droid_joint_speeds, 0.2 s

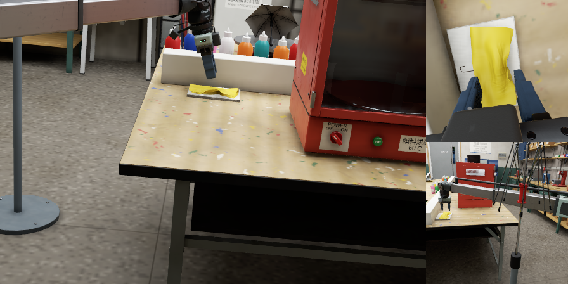R joints -95 91 336 327 -12 -79 53, -12 1207 815, 19 22 -96, 69 -73 -3, 46. Camera 1351 -197 1285, -65 69 -33, 70 71 9

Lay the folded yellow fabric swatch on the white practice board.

[0.05, 0.15, 0.002, 0.002, 0.48, -0.44, -0.12, 0.09]
